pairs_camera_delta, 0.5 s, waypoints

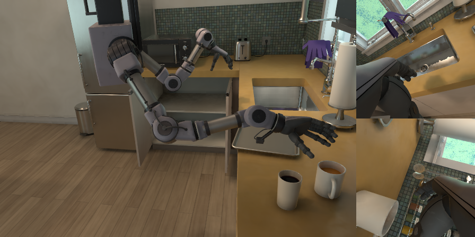R 454 95 874, 59 64 -49, 78 -31 54, 96, tips 15 -11 123, 26 104 124, 5 105 125, -16 105 122, -39 100 104. L 257 -300 1626, 6 91 41, -99 12 -12, 96, tips 15 12 123, 26 -105 124, 5 -106 125, -16 -106 122, -40 -102 103. Base. Camera 1528, -6 -91 -41

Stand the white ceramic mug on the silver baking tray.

R: position x=+17 y=+11 z=-16 rotation rx=+28.9 ry=+5.5 rz=+15.3 thumb thumb_x=+0 thumb_y=-1 thumb_z=+0 index index_x=+0 index_y=+1 index_z=+0 middle middle_x=+0 middle_y=+1 middle_z=+0 ring ring_x=+0 ring_y=+1 ring_z=+0 little little_x=+0 little_y=+2 little_z=+0 | L: position x=+0 y=+0 z=+0 rotation rx=-0.2 ry=+0.0 rz=+0.0 | base forward=+0 left=+0 turn_left=+0.0
